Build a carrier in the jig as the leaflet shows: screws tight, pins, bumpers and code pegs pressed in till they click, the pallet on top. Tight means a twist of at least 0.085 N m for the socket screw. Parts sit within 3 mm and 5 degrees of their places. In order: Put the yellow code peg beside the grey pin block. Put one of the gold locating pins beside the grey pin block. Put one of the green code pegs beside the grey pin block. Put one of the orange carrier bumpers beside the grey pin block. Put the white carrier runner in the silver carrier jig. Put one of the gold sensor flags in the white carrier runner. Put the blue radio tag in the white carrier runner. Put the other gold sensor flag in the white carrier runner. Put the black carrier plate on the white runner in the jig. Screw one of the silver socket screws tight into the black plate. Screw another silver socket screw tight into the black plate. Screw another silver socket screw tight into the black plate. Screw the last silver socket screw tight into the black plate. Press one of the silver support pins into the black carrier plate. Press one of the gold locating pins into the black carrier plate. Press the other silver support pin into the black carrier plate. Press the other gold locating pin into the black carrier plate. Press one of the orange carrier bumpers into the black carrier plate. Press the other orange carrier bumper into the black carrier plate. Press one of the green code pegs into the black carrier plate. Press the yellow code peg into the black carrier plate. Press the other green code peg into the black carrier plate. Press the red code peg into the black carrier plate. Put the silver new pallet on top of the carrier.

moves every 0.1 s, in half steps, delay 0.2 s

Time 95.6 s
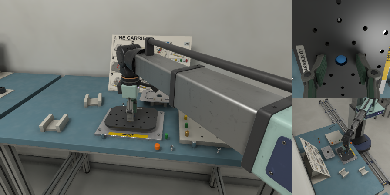C527 R487597404500600500486500401049e499540382

hold
R500500500500500500489
hold
hold
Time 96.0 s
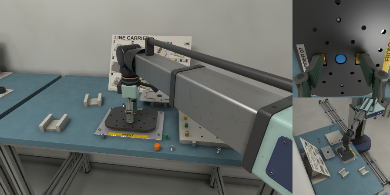C527 R487597403500600500486500401063e499540381

hold
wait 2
R498486504
R497472507500496500503
R495468513500482500500
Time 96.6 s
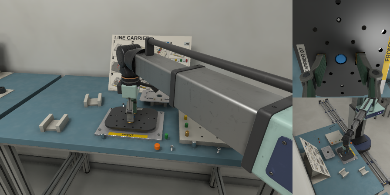C527 R487597403500600500486500401052e499540381

R492476518500462500496
R490484524500438500500
R490490530500422500490
R488492534500414500500
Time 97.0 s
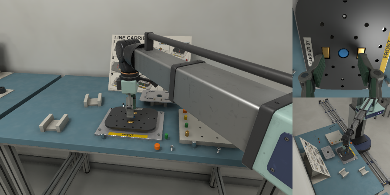C527 R487592405500600500494500400055e499536383

R488496534500410500500
R485496535500410500500
R486498533500408500495
R487498536500408500500
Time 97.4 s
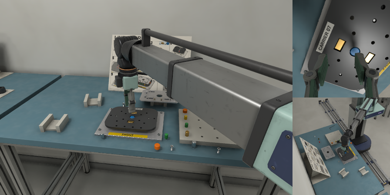C527 R485591410500600500540500408045e497535388

R487498536500408500500
R487500536500408500500
R485500535500408500495
R485500535500408500500
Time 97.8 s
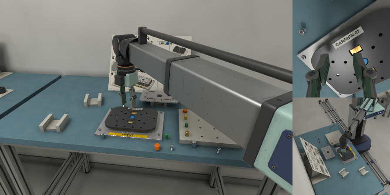C527 R483591415500600500577500436040e494534394

R487500536500410500500
R487502536500410500500
R488502534500410500495
R486504533500408500500
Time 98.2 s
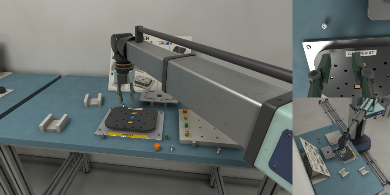C527 R480591421500600500599500484035e492534400

R486504533500408500500
R485506535500408500500
R488508534500410500496
R489510532500412500500
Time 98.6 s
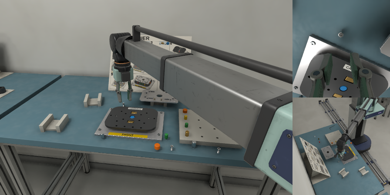C527 R478591428500600500591500542030e490535406

R491514527500418500500
R492514520500434500500
R495514511500450500500
R498510506500470500500
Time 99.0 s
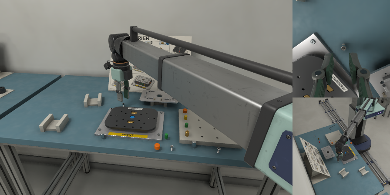C527 R476592433500600500564500577026e488536411

R499506502500486500503
hold
hold
R500500500502500501496
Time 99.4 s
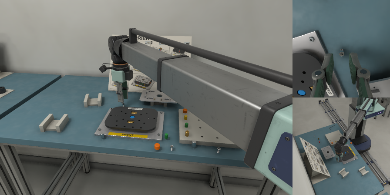C527 R475595435500600500539500592027e487538413

hold
hold
R500500500500500500500
hold
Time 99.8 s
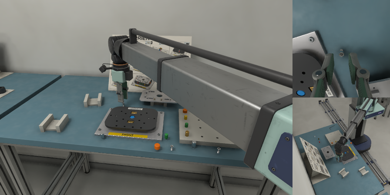C527 R475595435500600500539500592025e487538412

hold
R500510500
R500520500
R500528500
R500528500
hold
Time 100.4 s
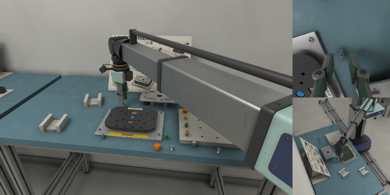C527 R475596435500600500539500592025e487539412

R500510500
R500502500
R500500500500500500475
hold
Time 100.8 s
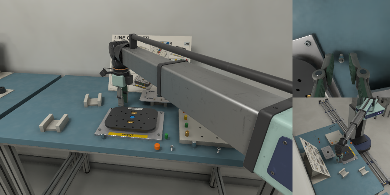C527 R475600435500600500539500592025e487542412

hold
hold
hold
hold
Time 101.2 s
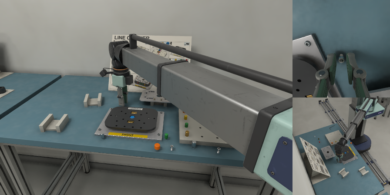C527 R475600435500600500539500592008e487542412

hold
hold
R501484498500496500500
R500466496500488500500
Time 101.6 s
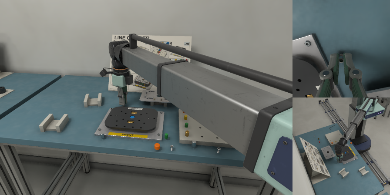C527 R475599435500600500539500592008e487542412

R500452489500464500500
R501452481500440500500
R503460471498420499500
R505466461498410499500
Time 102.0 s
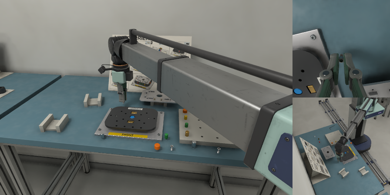C527 R475594434500600500528500596008e487538412

R505474452500406500500
R506480448500404500500
R505488446500404500500
R505492446500404500500
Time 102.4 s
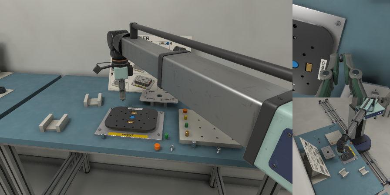C527 R476589428500600500485500599008e488533406

R506496444500404500500
R506496444500404500500
R506498444498404499500
R506500444498404499500
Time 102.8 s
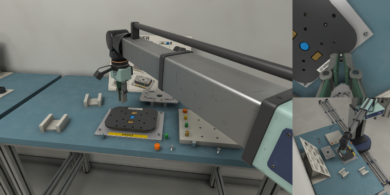C527 R477587419500600500435500576008e489531397

R506502444498404499500
R506504444499404502500
R505506446499408502500
R505508450499414502500
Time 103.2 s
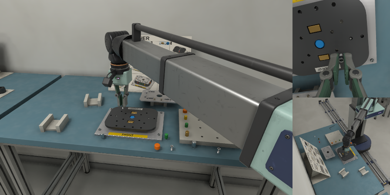C527 R478587409501600500403501523008e490531388

R503510460500428500500
R503512473500446500500
R502510486500468500500
R500506494500484500500
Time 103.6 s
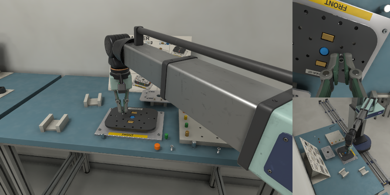C527 R479588401500600500402500480008e492532380

hold
hold
hold
R502510501
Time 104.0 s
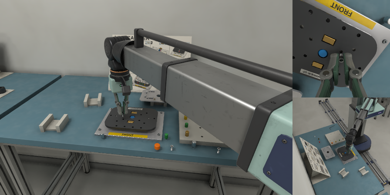C527 R479590399500600500406500466008e492534378

R502520501
R502524501
R500524500
R500520500
R500518500
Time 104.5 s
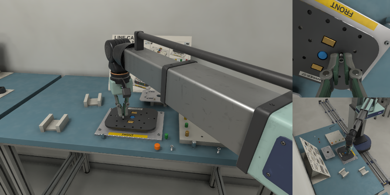C527 R479591400500600500406500466008e492536378

R500512500
hold
hold
R500506500500546500500
